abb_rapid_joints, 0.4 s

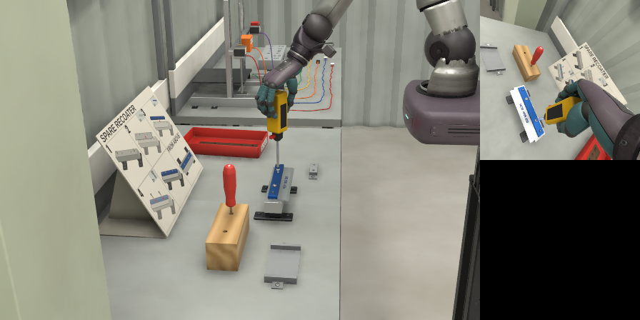R joints 35 24 23 124 69 20 -114, 465 -5 249, 2 0 -100, 82 57 2, 35, tips -1 20 122, 22 66 124, 5 73 125, -12 78 122, -27 68 110. Torso joints 865. Base. Camera 330 1484 752, 15 -91 -39, -99 -15 -3
MoveAbsJ [35.1,23.7,23.4,124.3,69.2,19.9,-114.0], vmax, fine, tool0;
g_MoveTo 34.5;
Set_thumb [-1.3,19.7,122.0];
Set_index [21.6,65.6,124.1];
Set_middle [4.8,72.9,125.0];
Set_ring [-12.4,77.5,121.8];
Set_little [-27.4,67.6,109.6];
Set_torso [865.5];
Set_base [0.0,0.0,0.0];

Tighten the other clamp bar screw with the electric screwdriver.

MoveAbsJ [35.6,25.0,23.8,124.4,70.2,19.1,-115.5], vmax, fine, tool0;
g_MoveTo 20.7;
Set_thumb [15.7,50.7,115.0];
Set_index [20.7,54.9,121.2];
Set_middle [4.1,63.2,123.1];
Set_ring [-12.4,73.5,120.8];
Set_little [-27.3,67.5,109.5];
Set_torso [864.5];
Set_base [-0.2,0.0,0.0];
